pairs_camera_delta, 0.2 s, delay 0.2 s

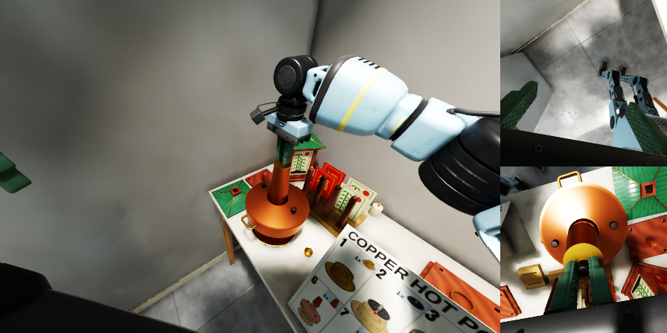R 94 -25 474, 0 79 62, -53 -53 66, 15. L -356 11 218, 0 78 62, 98 12 -16, 110. Base. Camera 609, 0 -79 -62

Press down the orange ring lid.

R: position x=+0 y=-1 z=-2 rotation rx=+0.1 ry=+0.0 rz=+0.0 grip=+17 | L: position x=+0 y=+0 z=+0 | base forward=+0 left=+0 turn_left=+0.0
